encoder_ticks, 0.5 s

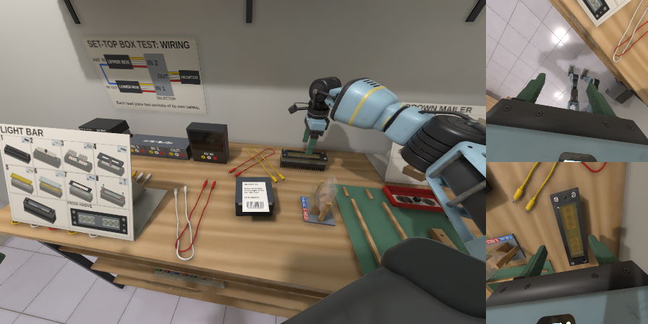R joints 118 51 -85 61 -91 95 -50, 605 -463 118, 1 1 -100, 87 -49 0, 80. L joints 139 61 -80 123 116 -107 -112, 372 270 260, 0 -1 -100, 0 -100 1, 80. Torso joints 406. Base. Head -21 39. Camera 194 -31 472, 72 -28 -63, -36 -93 0
3394,2624,1078,2741,1008,3132,1477,80,3628,2739,1133,3448,3370,827,769,80,406,0,0,2048,1808,2494

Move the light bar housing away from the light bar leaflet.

3498,2714,1096,2993,1074,3248,1651,80,3631,2738,1135,3447,3372,825,770,80,405,0,0,2048,1808,2494
